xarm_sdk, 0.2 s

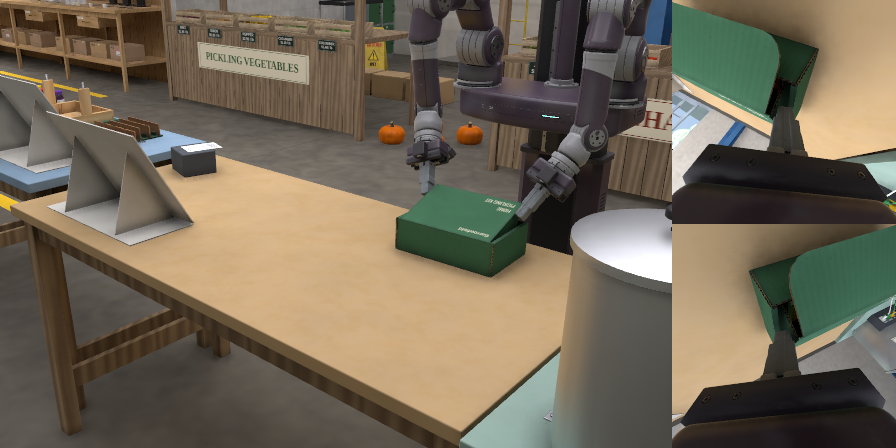R 396 -120 113, 54 38 -75, -15 92 36, 0. L 391 134 112, 54 -36 -76, 11 93 -36, 0. Base. Camera 1780 775 662, -71 -61 -36, -65 76 0
right.set_servo_cartesian([396.1, -120.1, 113.0, 154.7, 33.6, 174.4])
right.set_gripper_position(0)
left.set_servo_cartesian([390.9, 134.0, 112.3, -154.8, 33.0, -172.5])
left.set_gripper_position(0)
base.move(0.0, 0.0, 0.0)

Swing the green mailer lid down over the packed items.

right.set_servo_cartesian([400.7, -144.6, 123.0, 154.8, 31.2, 175.0])
right.set_gripper_position(4)
left.set_servo_cartesian([395.4, 157.6, 123.0, -155.0, 30.5, -173.5])
left.set_gripper_position(4)
base.move(-0.1, 0.0, 0.0)
